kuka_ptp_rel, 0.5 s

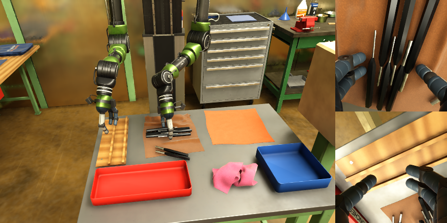R joints -3 4 93 -12 -58 -161, 558 -213 953, 0 1 -100, -97 23 0, 44, tips 0 -31 146, 12 30 147, -12 30 147. L joints -32 3 79 -33 -58 -122, 482 28 870, -1 0 -100, 97 25 -1, 75, tips 0 47 146, 12 -46 147, -12 -46 147. Torso joints 806. Base. Camera 1395 76 1560, -84 -4 -54, -3 100 -4

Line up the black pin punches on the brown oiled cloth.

R: GRIP(43.8)
L: PTP_REL {A1 0.15, A2 0.08, A3 -0.03, A4 0.08, A5 0.04, A6 -0.18}
L: GRIP(69.9)
L: SET_thumb({thumb_x 0.0, thumb_y -2.6, thumb_z 0.0})
L: SET_index({index_x 0.0, index_y 2.4, index_z 0.0})
L: SET_middle({middle_x 0.0, middle_y 2.4, middle_z 0.0})
